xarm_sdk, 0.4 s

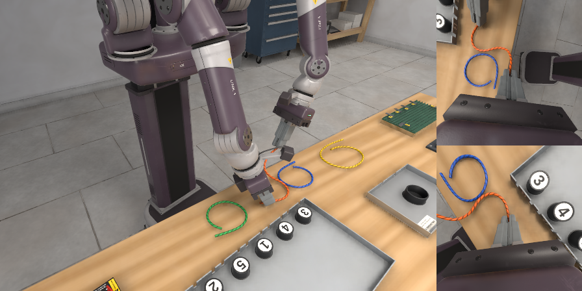R 495 -116 17, 22 37 -90, 84 -54 -1, 4. L 417 27 75, -5 -40 -91, -99 13 0, 4. Camera 745 -523 525, -58 55 -60, 69 72 0
right.set_servo_cartesian([494.7, -116.2, 16.9, -179.3, -25.6, 57.1])
right.set_gripper_position(38)
left.set_servo_cartesian([416.8, 27.1, 75.4, 179.9, -24.0, -97.2])
left.set_gripper_position(37)

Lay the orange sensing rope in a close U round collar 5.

right.set_servo_cartesian([485.6, -124.1, 31.0, -179.6, -25.5, 57.8])
right.set_gripper_position(2)
left.set_servo_cartesian([425.2, 29.7, 75.5, 181.6, -24.0, -97.9])
left.set_gripper_position(1)
